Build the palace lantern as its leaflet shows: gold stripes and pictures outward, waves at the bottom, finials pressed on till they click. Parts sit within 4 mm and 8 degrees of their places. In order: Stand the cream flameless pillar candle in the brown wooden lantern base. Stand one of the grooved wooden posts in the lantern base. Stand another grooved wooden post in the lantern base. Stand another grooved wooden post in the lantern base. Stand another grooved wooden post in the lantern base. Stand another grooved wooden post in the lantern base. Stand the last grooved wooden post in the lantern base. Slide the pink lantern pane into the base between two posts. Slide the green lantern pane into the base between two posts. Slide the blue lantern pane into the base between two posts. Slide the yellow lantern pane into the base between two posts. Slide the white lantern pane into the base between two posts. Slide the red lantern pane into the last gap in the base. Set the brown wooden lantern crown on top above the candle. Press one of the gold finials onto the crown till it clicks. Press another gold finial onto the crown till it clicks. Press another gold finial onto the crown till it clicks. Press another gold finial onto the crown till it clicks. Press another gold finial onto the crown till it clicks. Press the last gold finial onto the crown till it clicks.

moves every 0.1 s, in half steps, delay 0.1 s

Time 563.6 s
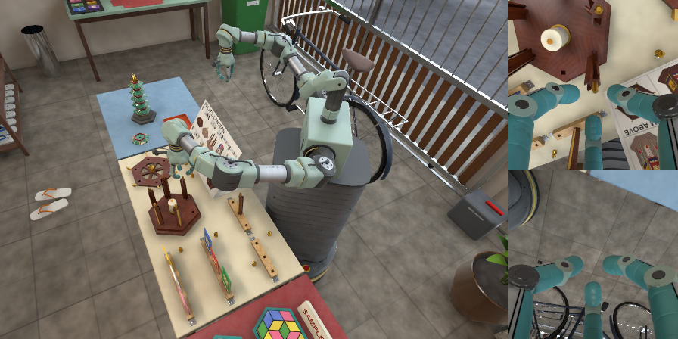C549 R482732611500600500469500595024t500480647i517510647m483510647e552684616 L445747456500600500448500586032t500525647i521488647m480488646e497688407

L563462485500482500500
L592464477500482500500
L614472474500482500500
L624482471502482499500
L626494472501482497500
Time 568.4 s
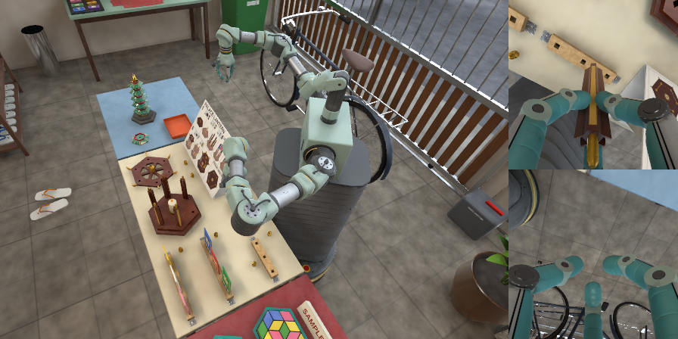C549 R482732611500600500469500595024t500480647i517510647m483510647e551684616 L501753441499600500400499498008t500511645i509495646m488493646e515698372

L435468492500422500500
L431474492500422500500
L429482492500422500500
L429488492500422500500
L429494492500422500500
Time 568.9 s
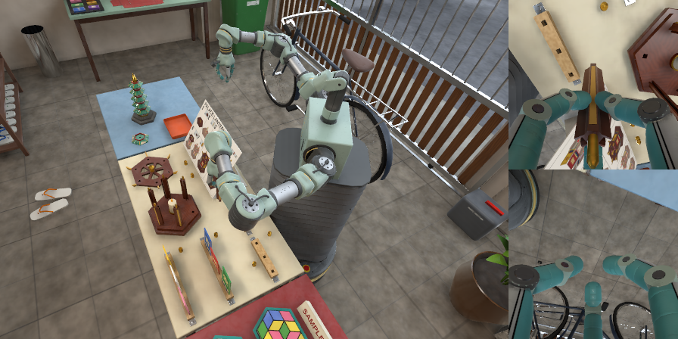C549 R482732611500600500469500595024t500480647i517510647m483510647e551684616 L484745440500600501423501436008t500511645i509494646m488493646e513695375

L429498492500422500500
L429506492498422501500
L429512492499422503500
L431522492501422502500
L435530492501422502500
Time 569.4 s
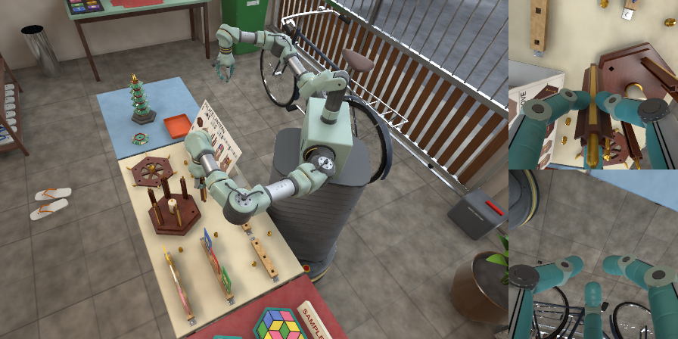C549 R482732611500600500469500595024t500480647i517510647m483510647e551684616 L468746438500600500475500403008t500511645i509494646m488493646e508697381

L447540494500420500500
L459548494500422500500
L475554496500434500500t499478486i471514476m530517475
L488552496501448502500
L497536499499468503500
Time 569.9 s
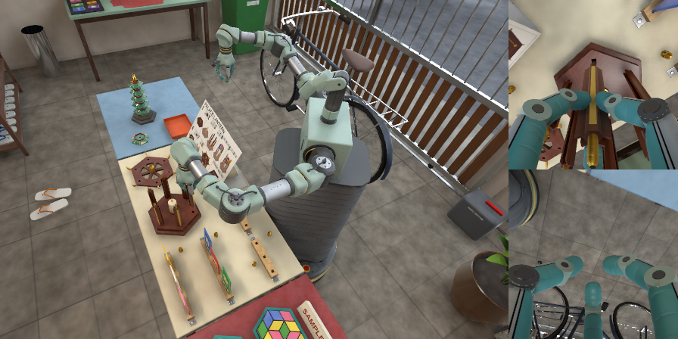C549 R482732611500600500469500595024t500480647i517510647m483510647e552684616 L456755437501600501534500406008t500511645i509494646m488493646e504705386

L502516499
hold
hold
hold
hold
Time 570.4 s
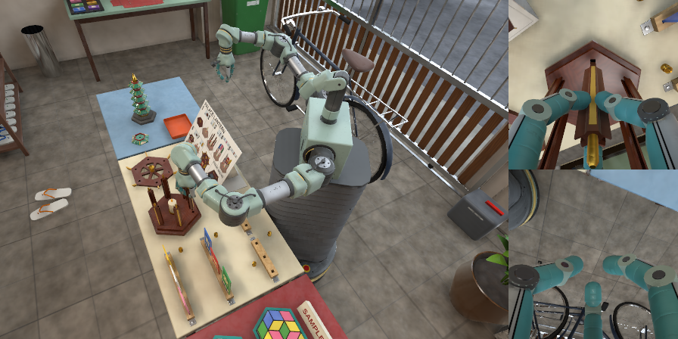C549 R482732611500600500469500595024t500480647i517510647m483510647e552684616 L455760437499600500547500412008t500511645i509494645m488493646e504709386

L502502499
L502506499t499479486i471514477m531517475
L502510499
L502512499
L504512499
L504510499t499479487
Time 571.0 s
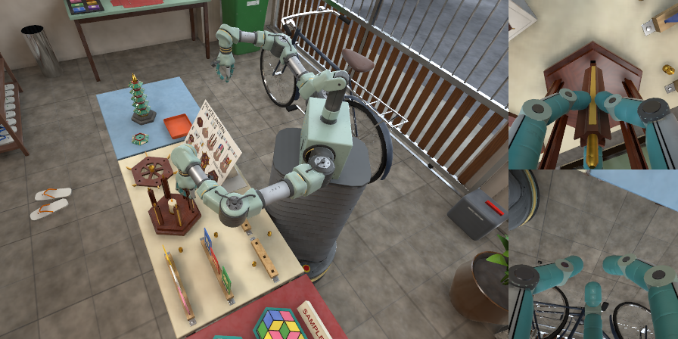C549 R482732611500600500469500595024t500480647i517510647m483510647e552684616 L455763437500600500547500412008t500510645i509494646m488493646e503710386

L504510499
L502512499
L502512499
L502510499
L502510499
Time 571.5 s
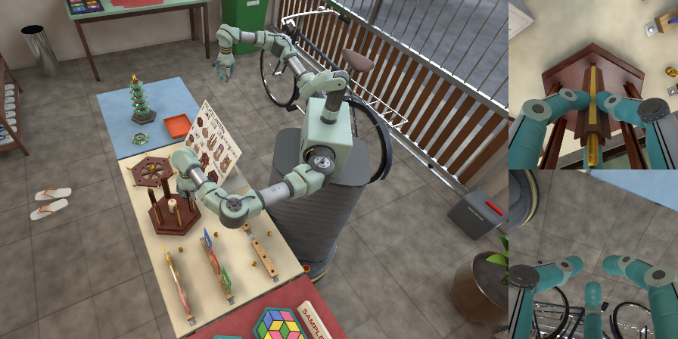C549 R482732611500600500469500595024t500480647i517510647m483510647e552684616 L455766437500600500547500412008t500511645i509494646m488493646e504712386

L502510499
L502512499
L502512499t499479487i471513477
L504512499t499479487
L504510499t499479487
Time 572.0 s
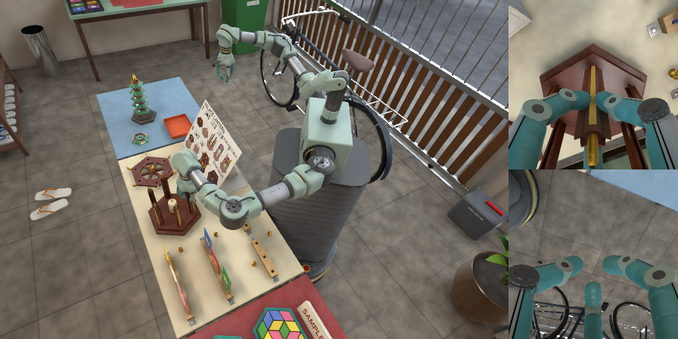C549 R482732611500600500469500595024t500480647i517510647m483510647e552684616 L455769438500600500547500412008t500510645i509494646m488493646e504714386

Lt499479487
Lt499479487
Lt499480487
Lt499480487
Lt499480487m531517474
Lt499484491i477510484m525513482
L502502499t500495497i491504495m509505495
L502500499t500501500i501500500m499500500
Lt500502500i501499500m498499500
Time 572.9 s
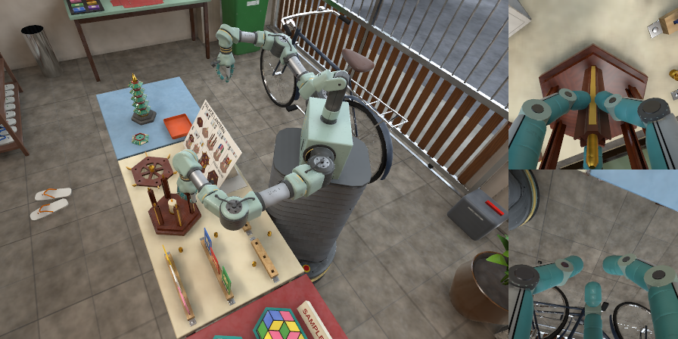C549 R482732611500600500469500595024t500480647i517510647m483510647e551684616 L455770438499600500547500412009t500511645i510494646m487492646e504715386

Lt500503500i502498500m498498500
Lt500504500i503498500m497498500
Lt500509500i509495500m493496500
Lt500508501
Lm497498501
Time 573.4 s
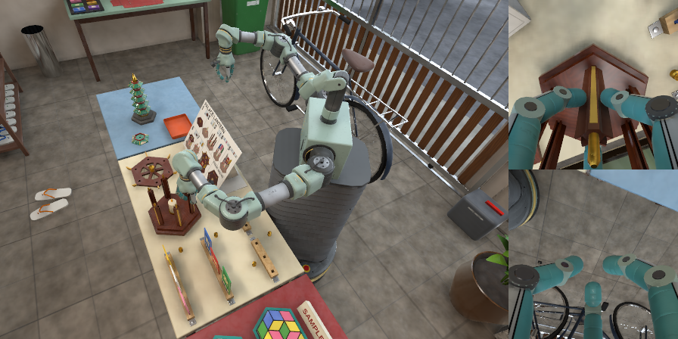C549 R482732611500600500469500595024t500480647i517510647m483510647e551684616 L455770438500600500547500412023t500519646i516490646m482489646e504715386

Li503499501
L502478499
L502446499t500501500
L501412497
L503390497500498500500
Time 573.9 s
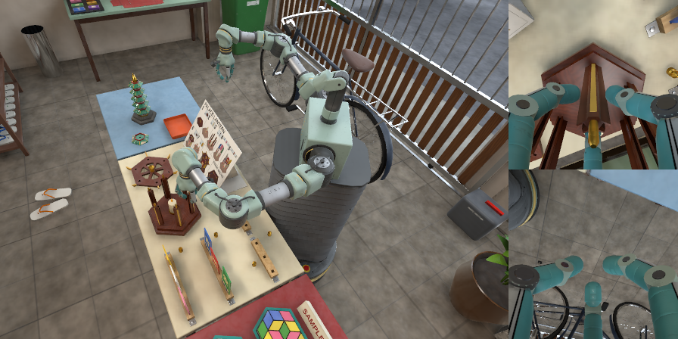C549 R482732611500600500469500595024t500480647i517510647m483510647e552684616 L455765438499600500547500412031t500523646i521488647m480488647e504713386

L505392490502494499500t500498500i497502499m503502499
L504410477502490499500t500491497i488507495m512507495
L504430454500486500500t500498500i496502499m503502499
L506440425500484500500t500492497i489506495m511507495
L509448398500484500500t500503502i503498502m496498502
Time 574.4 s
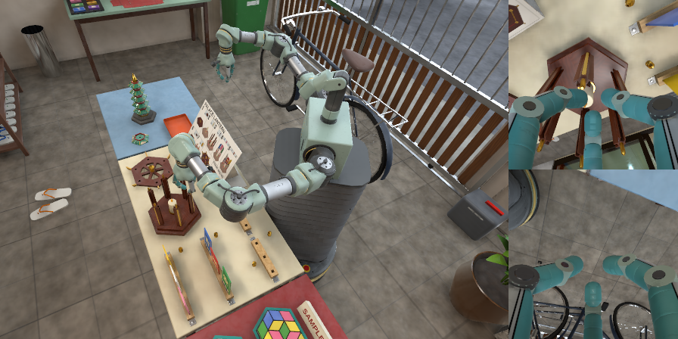C549 R482732611500600500469500595024t500480647i517510647m483510647e552684616 L455744432499600500553501415017t500518645i514492644m486492644e505700385

L511458381500484500500i504497502
L512470372499486498500t500504502
L511480370499486498500
L511488368500486500500
L511496368500484500500
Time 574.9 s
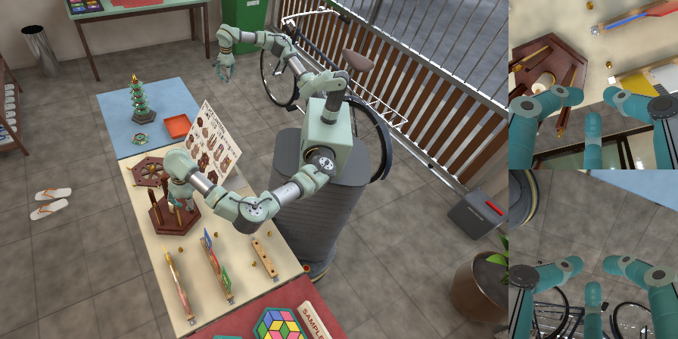C549 R482732611500600500469500595024t500480647i517510647m483510647e552684616 L457737405500600501562500422023t500520647i517490646m483490646e516695372

L511502368498484501500
L511508370498484501500
L511514370498486501500
L512520372500484500500
L511530374500484500500
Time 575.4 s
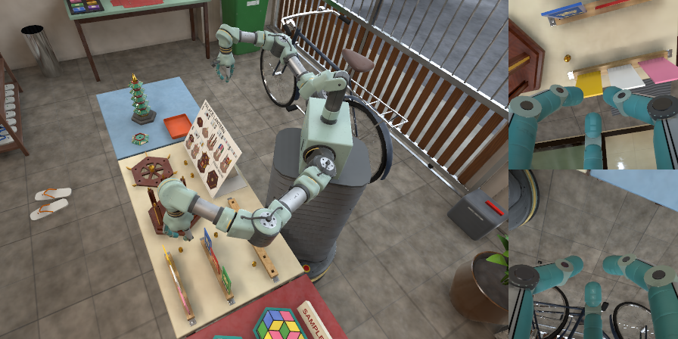C549 R482732610500600500469500595024t500480647i517510647m483510647e551684616 L459738378500600501571501429023t500520647i517490646m483490646e526696363

L511538376498484501500
L510548379497486499500
L511558385497486499500
L509570398498486501500
L508584418498484501500
